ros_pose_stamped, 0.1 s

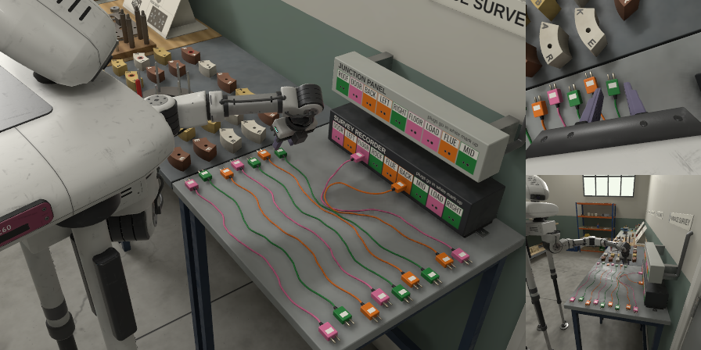R 826 173 47, 13 49 -86, 97 -25 0, 38. Base. Camera -122 -757 941, 54 58 -60, 73 -68 0
pose: {position: {x: 0.8264, y: 0.1734, z: 0.0472}, orientation: {x: -0.762, y: -0.593, z: -0.208, w: 0.159}}
gripper: {position: 0.0378}
base: {forward: 0.0000, left: 0.0000, turn_left: 0.000}

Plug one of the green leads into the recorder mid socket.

pose: {position: {x: 0.8275, y: 0.1744, z: 0.0438}, orientation: {x: -0.762, y: -0.592, z: -0.208, w: 0.159}}
base: {forward: -0.0001, left: 0.0000, turn_left: 0.000}
